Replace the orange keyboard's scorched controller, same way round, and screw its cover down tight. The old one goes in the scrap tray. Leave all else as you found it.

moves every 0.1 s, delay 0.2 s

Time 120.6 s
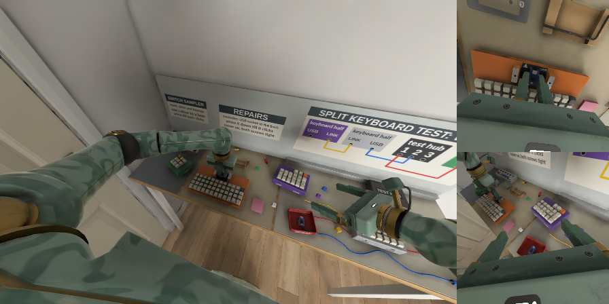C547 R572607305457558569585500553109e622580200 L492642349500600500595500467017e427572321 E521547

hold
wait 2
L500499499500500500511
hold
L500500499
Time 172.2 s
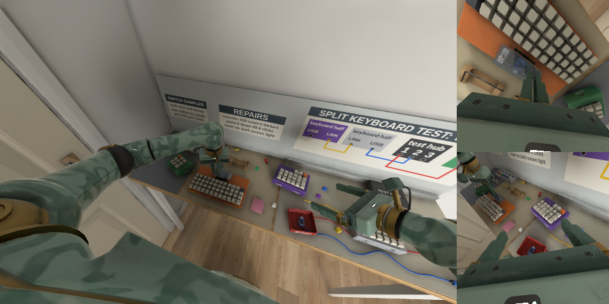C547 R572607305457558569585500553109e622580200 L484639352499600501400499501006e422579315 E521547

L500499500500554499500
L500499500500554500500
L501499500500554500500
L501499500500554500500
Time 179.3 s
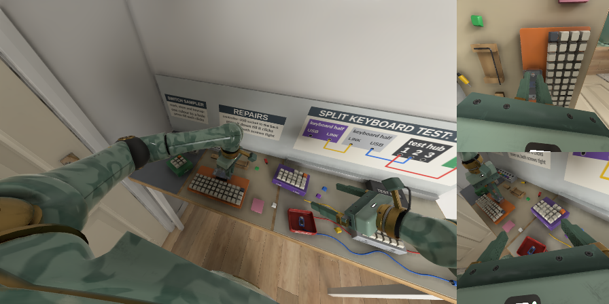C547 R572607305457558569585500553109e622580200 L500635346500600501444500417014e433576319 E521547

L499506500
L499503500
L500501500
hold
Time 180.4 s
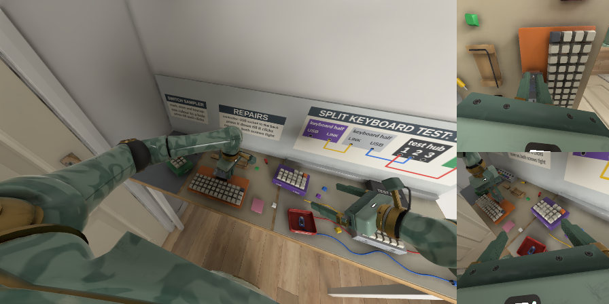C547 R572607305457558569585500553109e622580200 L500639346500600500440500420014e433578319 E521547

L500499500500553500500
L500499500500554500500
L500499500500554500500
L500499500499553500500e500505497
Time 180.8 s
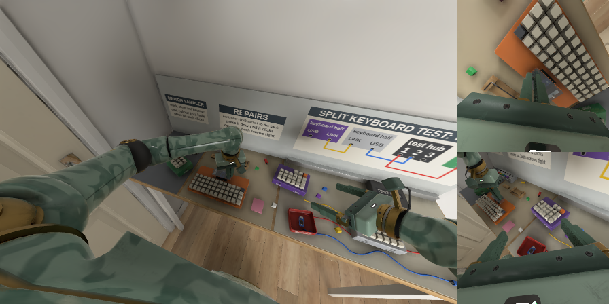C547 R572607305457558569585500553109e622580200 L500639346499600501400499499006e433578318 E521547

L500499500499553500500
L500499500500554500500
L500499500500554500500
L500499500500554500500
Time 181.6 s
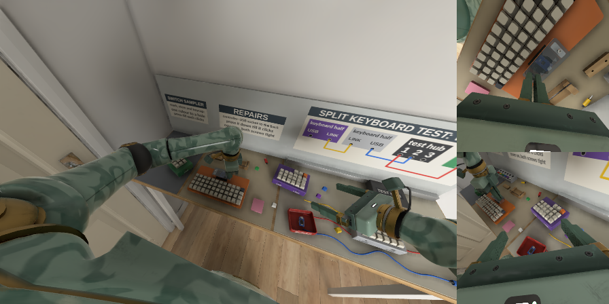C547 R572607305457558569585500553109e622580200 L500639346499600501496499600006e434580317 E521547

L500499500499554500500
L500499500499554500500
L500499500500554500500
L500499500500553500500
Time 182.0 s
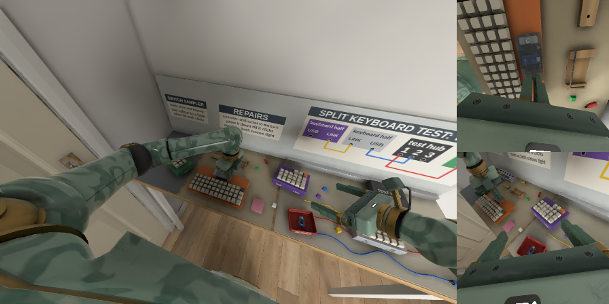C547 R572607305457558569585500553109e622580200 L500639346499600500578500563006e434580317 E521547

L500499500500553500500
L500499500500554500500
L500499499499554500500
L500499499499554500500
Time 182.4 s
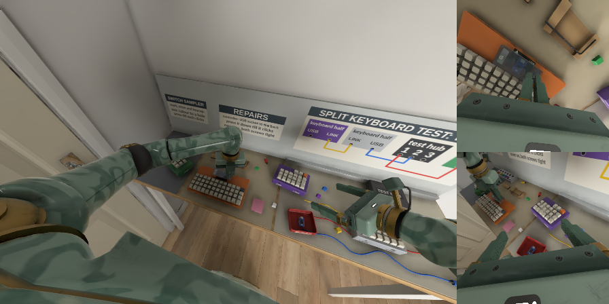C547 R572607305457558569585500553109e622580200 L500639346499600501600501497006e434580317 E521547

L500499499500554500500e501504498
L500499499500554500500
L500499499499554500500
L500499500499553500500
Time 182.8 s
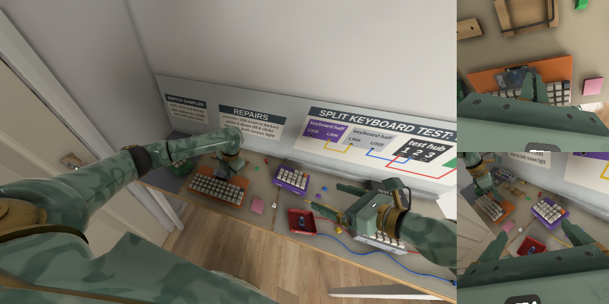C547 R572607305457558569585500553109e622580200 L500639346500600501557501418006e434581316 E521547

L500499500500550500500
L500499500500531500500
hold
hold
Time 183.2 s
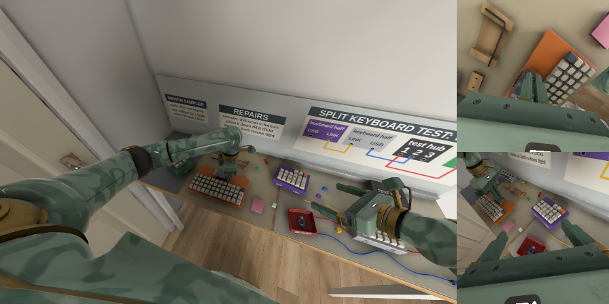C547 R572607305457558569585500553109e622580200 L500639346500600500493500400006e434582316 E521547

hold
L500499499500500500500
L500499499500497500510
L500499500500477500508
L500499500500456500500
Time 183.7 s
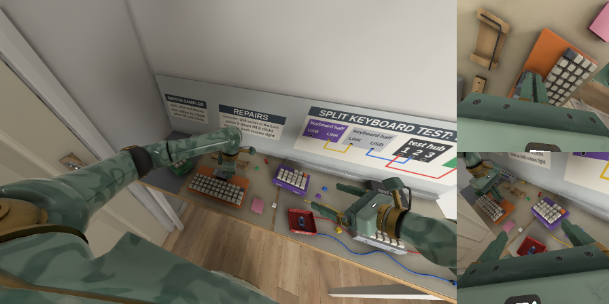C547 R572607305457558569585500553109e622580200 L500639346500600501493501400005e434582316 E521547

L500499500500447500500
L500499500500446500500
L499500499500446500500
L499500499500446501500
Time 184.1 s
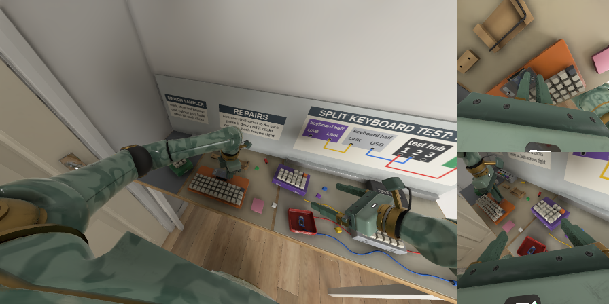C547 R572607305457558569585500553109e622580200 L500639346500600500555500416013e434581317 E521547

L500499500500446501500e501501499
L501499500501445500500
L500500499501445500500
L499500500500446500500
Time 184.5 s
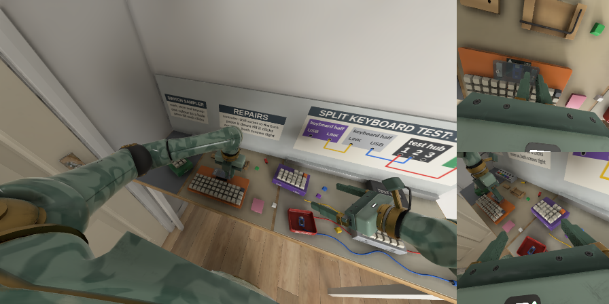C547 R572607305457558569585500553109e622580200 L500638346500600500597500474013e434581317 E521547

L499500500500446500500
L500499500500446500500
L500499500500446500500
L500500500500446500500
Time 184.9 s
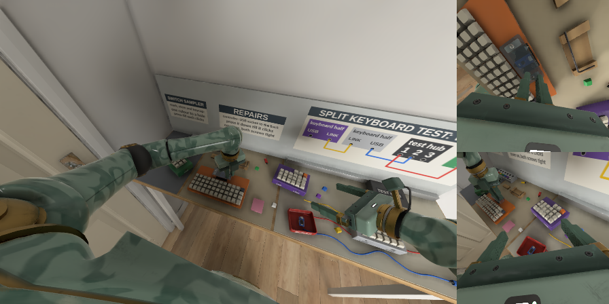C547 R572607305457558569585500553109e622580200 L500639346500600501584500554013e433580317 E521547

L500500499500445500500
L500499499500445501500
L500499500500446501500
L500500500501446500500e500501499
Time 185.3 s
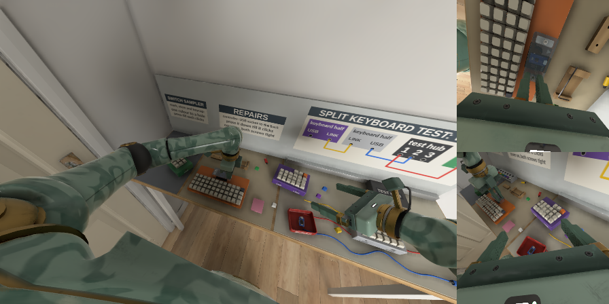C547 R572607305457558569585500553109e622580200 L500639346500600501516499599013e433580317 E521547

L500500499501446500500
L499499499500446500500
L500500500500445500500
L500500500500445500500
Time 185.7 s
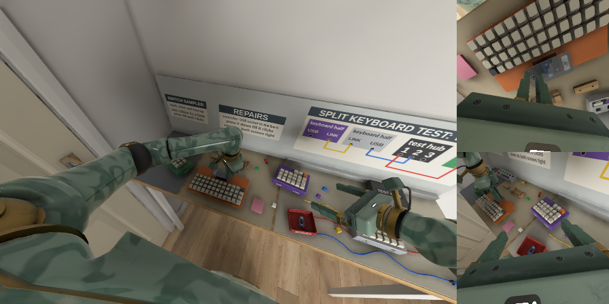C547 R572607305457558569585500553109e622580200 L500639346499600501430499572013e434579318 E521547

L500499500501446500500
L500499500501446500500
L500500499500446499500
L499500499500446499500
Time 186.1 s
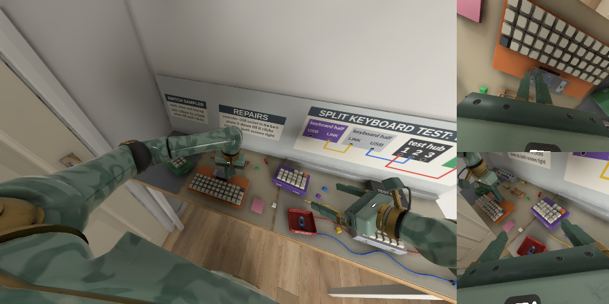C547 R572607305457558569585500553109e622580200 L500639346499600501400499506013e434578318 E521547

L499499500500446500500e500501499
L500499500500449500500
L500500499500469500500
L500500500500495500487
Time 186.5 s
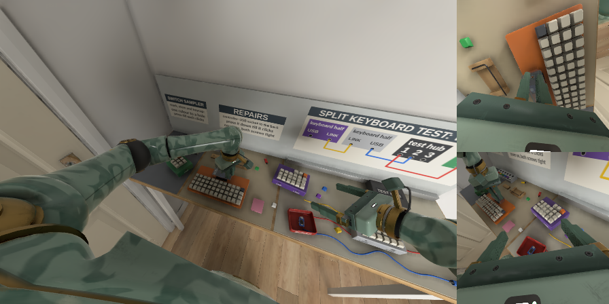C547 R572607305457558569585500553109e622580200 L500639346500600500435500424013e433578318 E521547

L500500500500523500500
L500499500500544500500
L500499500500553500500
L500499500500554500500
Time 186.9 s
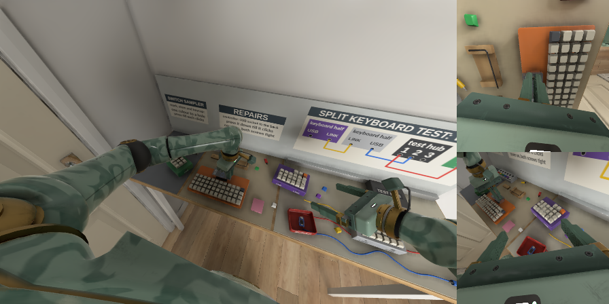C547 R572607305457558569585500553109e622580200 L500639346500600500437500422006e433578318 E521547

L500499500500554500500
L500499500500554500500
L500499500500554500500
L500499500500555500500
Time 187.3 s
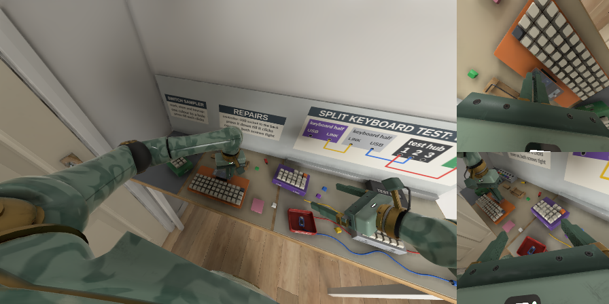C547 R572607305457558569585500553109e622580200 L500639346499600500400499503006e434579318 E521547

L500499500499555500500
L500499500499554500500
L500499500500554500500
L500499500500554500500
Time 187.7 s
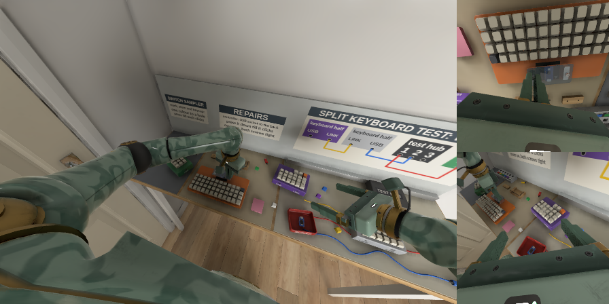C547 R572607305457558569585500553109e622580200 L500639346499600500436500577006e434579318 E521547

L500499500500554500500e500505498
L500499500500554500500
L500499500500555500500
L500499500500554500500
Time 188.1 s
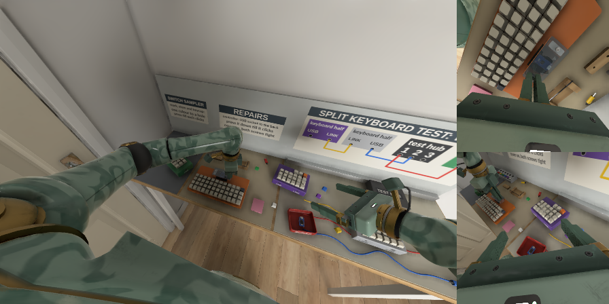C547 R572607305457558569585500553109e622580200 L500639346499600501513500599006e434580317 E521547

L500499500500554500500
L500499500499554500500
L500499500499554500500
L500499500500555500500
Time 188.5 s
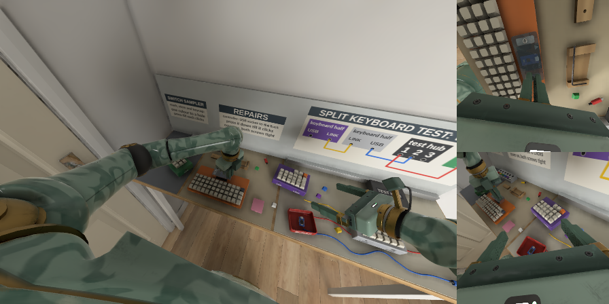C547 R572607305457558569585500553109e622580200 L500639346500600501576500565006e434580317 E521547

L500499500500555500500
L500499500500554500500
L500499500500554500500
L500499500500554500500
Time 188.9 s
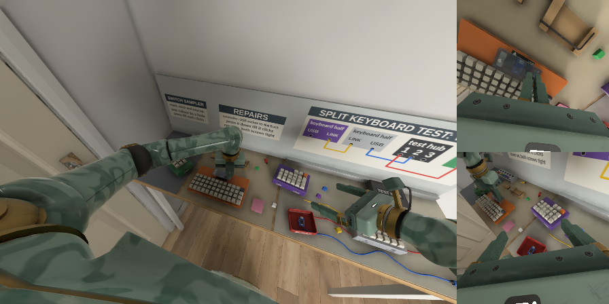C547 R572607305457558569585500553109e622580200 L500639346499600500599501487006e434581317 E521547

L500499500499554500500
L500499500499554500500
L500499500500555500500
L500499500500551500500
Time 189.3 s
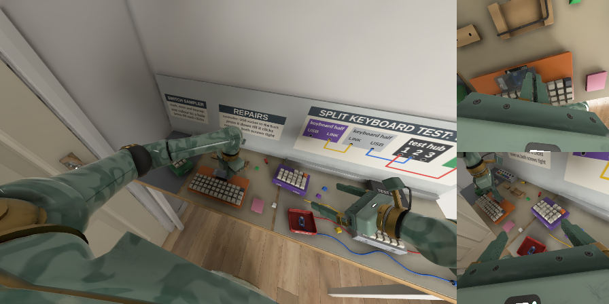C547 R572607305457558569585500553109e622580200 L500639346500600500558500418006e434581317 E521547

L500499500500531500500
L500499500500511500500
hold
hold
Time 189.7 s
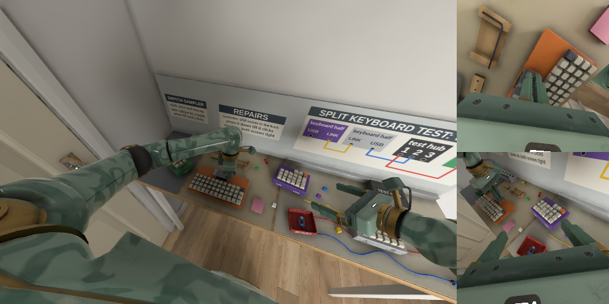C547 R572607305457558569585500553109e622580200 L500639346500600501492501400006e434581316 E521547

L500499500500476500510e501502498
L500499500500453500508
L500499499500446500500
L499500499500446500500
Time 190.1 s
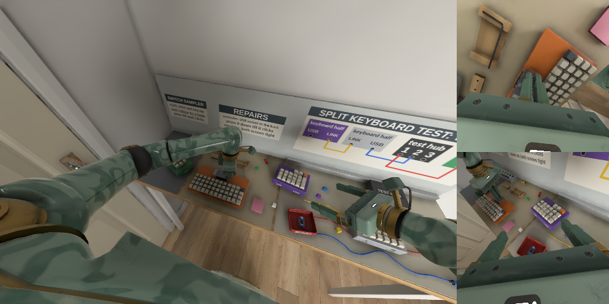C547 R572607305457558569585500553109e622580200 L500639346500600501506501400011e434582316 E521547

L499500500500446500500
L500500500500446500500
L500500499500446500500
L500499499500445501500
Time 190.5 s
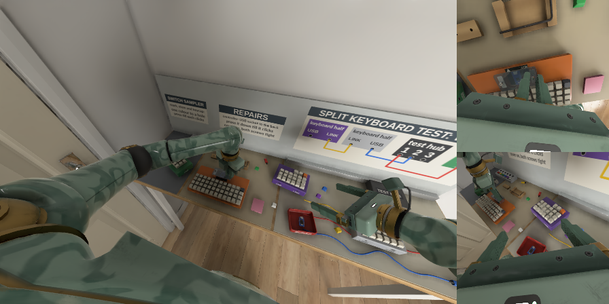C547 R572607305457558569585500553109e622580200 L500639346500600500584500445014e434581317 E521547

L500499500501445501500
L500500500501446500500
L500500500500446500500
L500499500500446500500e501502499
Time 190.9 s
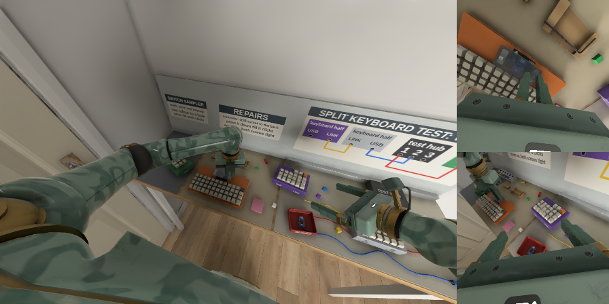C547 R572607305457558569585500553109e622580200 L500639346499600501597500526014e433580317 E521547

L500499499500446500500
L500500499500445500500
L499500500501445500500
L500500500501446500500
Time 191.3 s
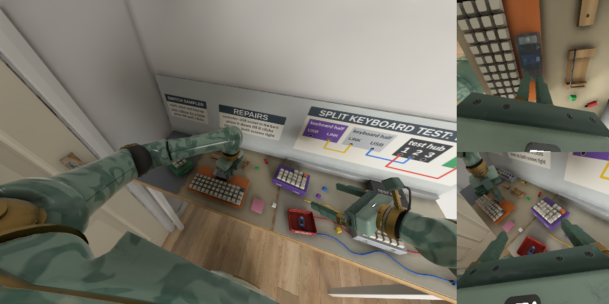C547 R572607305457558569585500553109e622580200 L500639346500600500546500589014e434580317 E521547

L500499500500446500500
L500499499500446500500
L499500499500446500500
L499500500500446500500
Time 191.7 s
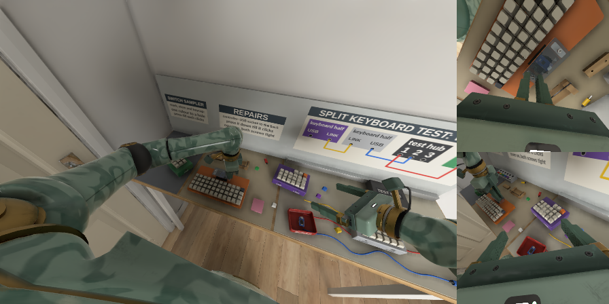C547 R572607305457558569585500553109e622580200 L500639346500600501475499597014e434580317 E521547

L500499500500445500500
L500499500500445500500
L500500500500446500500
L500500499500446500500
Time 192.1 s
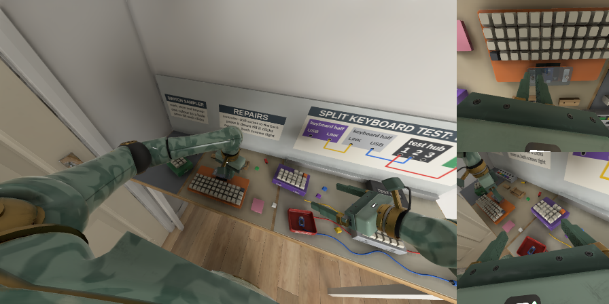C547 R572607305457558569585500553109e622580200 L500639346499600501411499546014e433579318 E521547

L500499499501446500500e500501499
L500499500501446500500
L500500499500445500500
L500500499500449500500
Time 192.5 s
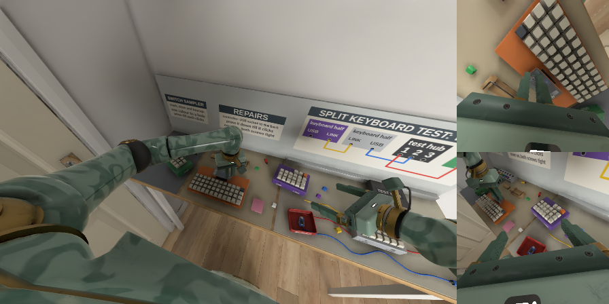C547 R572607305457558569585500553109e622580200 L500639346499600501406499465014e433578318 E521547

L500500500500470500500
L500499500500495500487
L499499500500522500500
L500499500500544500500
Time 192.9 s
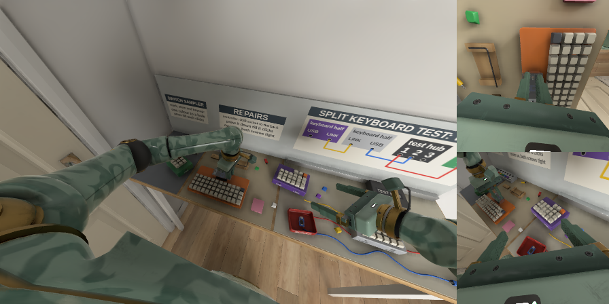C547 R572607305457558569585500553109e622580200 L500639346499600500449500414011e434578319 E521547

L500499500500553500500
L500499500500554499500
L500499500500555500500
L500499500500554500500
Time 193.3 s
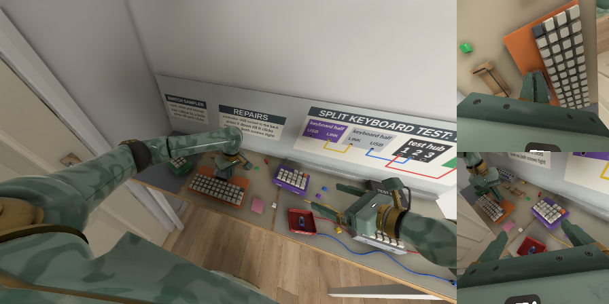C547 R572607305457558569585500553109e622580200 L500639346499600500407499463006e433578318 E521547

L500499500499554500500
L500499500499554500500
L500499500500554500500
L500499500500555500500e500504498
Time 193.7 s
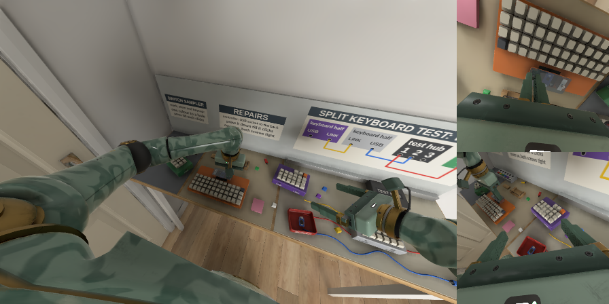C547 R572607305457558569585500553109e622580200 L500639346499600500410499544006e434579318 E521547

L500499500500555500500
L500499500500554500500
L500499500500554500500
L500499500500554500500
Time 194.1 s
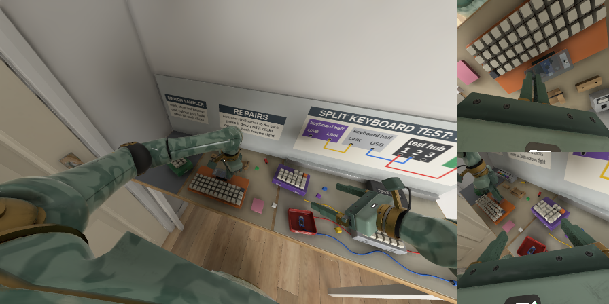C547 R572607305457558569585500553109e622580200 L500639346500600500462499593006e433580317 E521547

L500499500500554500500
L500499500500555500500
L500499500500555500500
L500499499500554500500
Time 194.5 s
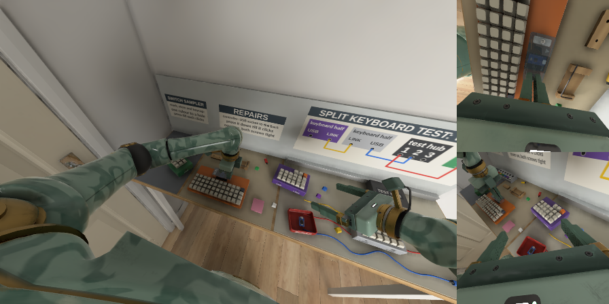C547 R572607305457558569585500553109e622580200 L500639346500600501543499590006e433580317 E521547

L500499499500554500500
L500499499500554500500
L500499499500554500500e502503498
L500499499500555500500
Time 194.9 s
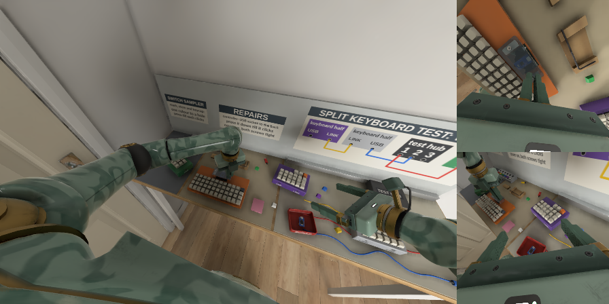C547 R572607305457558569585500553109e622580200 L500639346500600501596500529006e433580317 E521547

L500499499500555500500
L500499499500554500500
L500499499500554500500
L500499499500554500500
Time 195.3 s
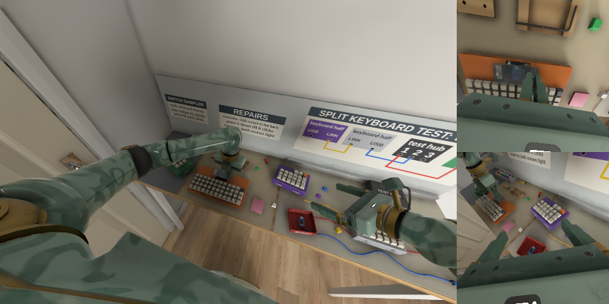C547 R572607305457558569585500553109e622580200 L500639346500600501580500440006e434581316 E521547

L500499499500554501500
L500499500500551501500
L500499500499532500500
L500499500500511500500
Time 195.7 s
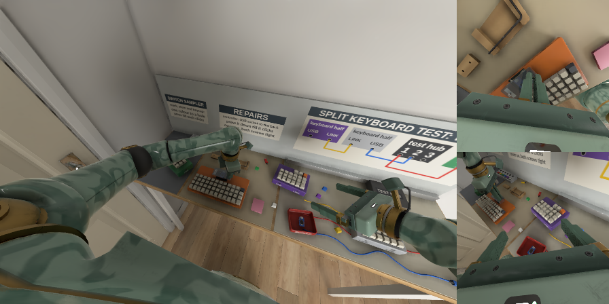C547 R572607305457558569585500553109e622580200 L500639346500600501510501401006e434581316 E521547

hold
hold
L500499500500476500510
L500499500500453500508e500502499
